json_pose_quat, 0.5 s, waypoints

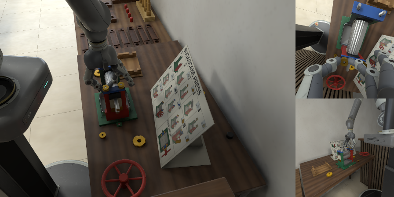R 312 224 212, 0 0 -100, 86 51 0, 18, tips 0 -23 175, 30 95 176, 0 19 177, -30 96 176. Base. Camera 532 -428 845, -6 68 -73, 100 9 0
{"arm": {"position": [0.312, 0.224, 0.212], "rotation": [0.002, -0.496, -0.868, 0.000], "gripper": 0.018, "thumb": [0.000, -0.023, 0.175], "index": [0.030, 0.095, 0.176], "middle": [0.000, 0.019, 0.177], "ring": [-0.030, 0.096, 0.176]}, "base": [0.000, 0.000, 0.000]}

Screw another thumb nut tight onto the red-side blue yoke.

{"arm": {"position": [0.314, 0.220, 0.212], "rotation": [0.002, -0.498, -0.867, 0.002], "gripper": 0.026, "thumb": [0.000, -0.028, 0.175], "middle": [0.000, 0.023, 0.178]}, "base": [0.000, 0.000, -0.001]}
